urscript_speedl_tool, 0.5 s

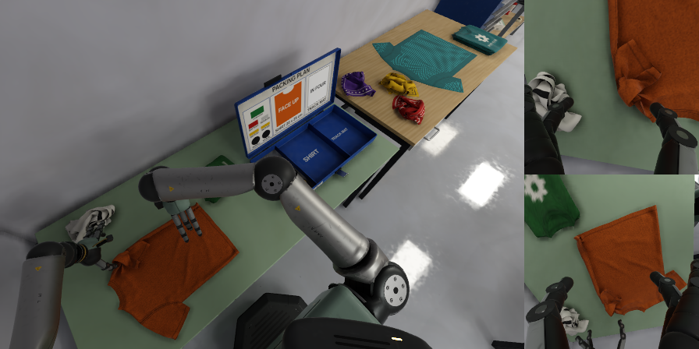R -256 792 324, 0 100 2, 46 1 -89, 111, tips 0 -66 145, 23 103 129, 0 63 147, -23 102 130. L -562 930 223, 1 95 30, 48 26 -84, 111, tips 0 66 145, 23 -103 129, 0 -63 147, -23 -102 130. Base. Camera 1053, 2 85 52, 100 -3 0

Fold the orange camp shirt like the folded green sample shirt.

speedl(in_tool([0.013, -0.049, 0.075, 0.08, -0.01, -0.09]), a=5) # right
rq_move(95) # right
set_thumb([0.000, 0.018, 0.000]) # right
set_index([0.000, 0.000, 0.000]) # right
set_middle([0.000, -0.034, 0.000]) # right
set_ring([0.000, 0.000, 0.000]) # right
speedl(in_tool([0.018, 0.031, 0.005, -0.14, 0.00, 0.51]), a=5) # left
rq_move(97) # left
set_thumb([0.000, -0.020, 0.002]) # left
set_index([0.000, 0.000, 0.000]) # left
set_middle([0.000, 0.034, 0.000]) # left
set_ring([0.000, 0.000, 0.000]) # left
set_base([0.000, 0.000, 0.000])
